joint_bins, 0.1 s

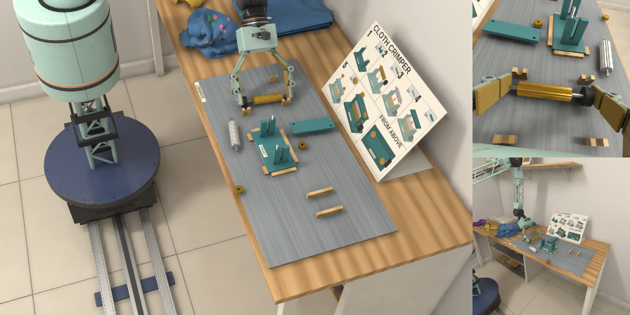R joints 18 61 125 -106 47 6, 552 -413 30, -10 -70 -71, -99 10 4, 157. Torso joints 221. Base. Camera -24 -1633 1385, 23 58 -78, 94 -35 2

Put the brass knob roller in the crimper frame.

128 128 128 128 128 128 214 128 128 128 128
